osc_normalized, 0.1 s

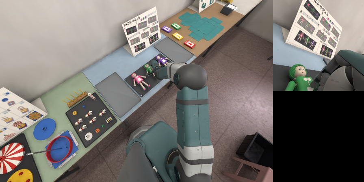R 421 587 868, 13 32 -94, 59 74 33, 0, tips 21 44 81, 18 48 124, 6 44 75. Base. Head 53 66. Camera -24 221 1601, 24 33 -91, 80 -60 0

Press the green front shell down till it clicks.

[-0.001, 0.000, -0.012, 0.000, 0.000, 0.000, 1.00, 0.000, 0.000, 0.000, 0.000, 0.000, 0.000, 0.000, 0.000, 0.000, 0.000, 0.000, 0.000, 0.000, 0.000]
